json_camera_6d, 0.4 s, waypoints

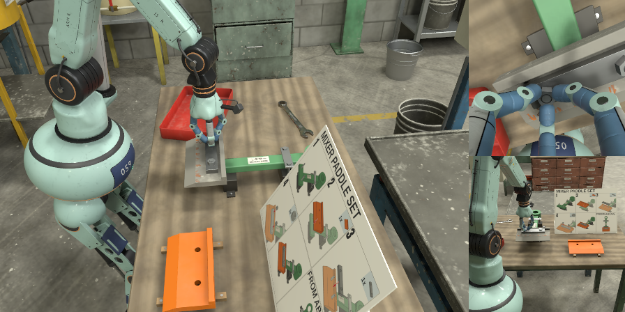R -68 -47 1133, 6 78 63, -77 44 -47, 14, tips 0 -15 146, 12 8 145, -13 8 146. Base. Camera 783, -4 -78 -62
{"arm": {"position": [-0.068, -0.047, 1.133], "rotation": [0.641, 0.453, -0.619, -0.765, 0.436, -0.473], "gripper": 0.014, "thumb": [0.000, -0.015, 0.146], "index": [0.012, 0.008, 0.145], "middle": [-0.013, 0.008, 0.146]}, "base": [0.000, 0.000, 0.000]}

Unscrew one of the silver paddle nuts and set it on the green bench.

{"arm": {"position": [-0.068, -0.048, 1.133], "rotation": [0.994, 0.015, -0.107, -0.093, 0.630, -0.771], "gripper": 0.000, "thumb": [0.000, -0.002, 0.141], "index": [0.001, 0.000, 0.139], "middle": [0.000, -0.001, 0.139]}, "base": [0.000, 0.000, 0.000]}
